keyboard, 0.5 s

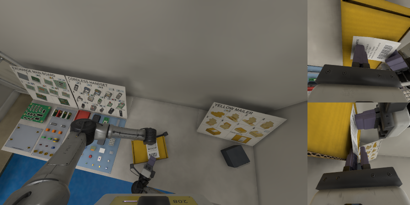R -6 825 -72, 45 17 88, -3 -98 21, 12. L -16 832 27, 3 98 -17, 17 -17 -97, 0. Base. Head 0 69. Camera 920, 0 93 36, 100 0 0

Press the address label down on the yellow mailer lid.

R> d14 r1 s30 k2 q15 j3 x12
